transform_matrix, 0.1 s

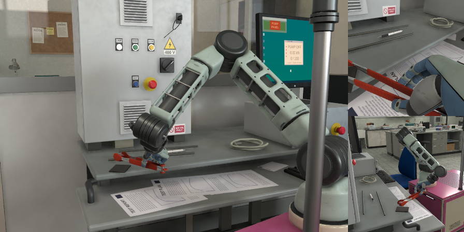R 667 305 768, 56 17 -81, 29 -96 -1, 20, tips 13 22 104, 20 55 105, 5 53 105, -8 36 47, -18 35 43. Camera -286 813 1099, 83 -53 -16, -54 -84 0
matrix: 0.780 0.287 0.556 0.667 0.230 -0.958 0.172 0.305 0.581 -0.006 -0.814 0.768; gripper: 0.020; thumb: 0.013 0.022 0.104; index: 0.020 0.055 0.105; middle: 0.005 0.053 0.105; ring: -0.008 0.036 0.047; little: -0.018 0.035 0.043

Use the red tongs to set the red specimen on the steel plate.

matrix: 0.779 0.287 0.558 0.666 0.230 -0.958 0.172 0.306 0.584 -0.006 -0.812 0.759; gripper: 0.005; thumb: 0.014 0.041 0.098; index: 0.019 0.045 0.102; middle: 0.005 0.045 0.102; ring: -0.008 0.036 0.048
